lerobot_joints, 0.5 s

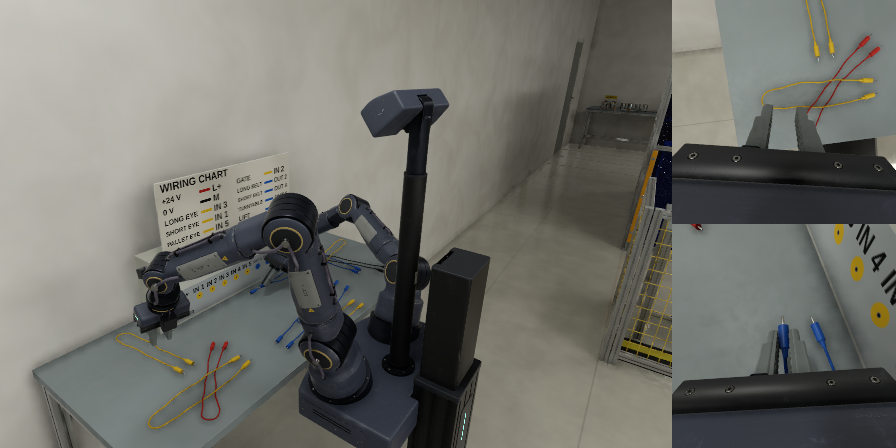R joints 19 65 10 56 19 60 -106, 645 -180 59, 12 70 -71, 98 -17 0, 11. L joints 12 1 -18 107 -2 46 -44, 408 407 253, 37 -7 -93, -21 -98 0, 26. Torso joints 531. Base. Camera -422 872 890, 53 -76 -37, -81 -58 2
{"right_j1.pos": 19.3, "right_j2.pos": 65.1, "right_j3.pos": 10.0, "right_j4.pos": 55.6, "right_j5.pos": 18.9, "right_j6.pos": 60.2, "right_j7.pos": -106.1, "right_grip.pos": 10, "left_j1.pos": 11.5, "left_j2.pos": 0.8, "left_j3.pos": -17.9, "left_j4.pos": 106.7, "left_j5.pos": -2.5, "left_j6.pos": 46.2, "left_j7.pos": -44.0, "left_grip.pos": 23, "t1.pos": 531.2, "forward.pos": 0.0, "left.pos": 0.0, "turn_left.pos": 0.0}

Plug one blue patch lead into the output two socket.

{"right_j1.pos": 27.9, "right_j2.pos": 45.7, "right_j3.pos": 13.7, "right_j4.pos": 92.8, "right_j5.pos": 34.7, "right_j6.pos": 26.3, "right_j7.pos": -105.2, "right_grip.pos": 0, "left_j1.pos": 11.5, "left_j2.pos": 0.8, "left_j3.pos": -17.9, "left_j4.pos": 106.6, "left_j5.pos": -2.5, "left_j6.pos": 46.4, "left_j7.pos": -43.8, "left_grip.pos": 23, "t1.pos": 530.5, "forward.pos": 0.0, "left.pos": 0.1, "turn_left.pos": 0.0}
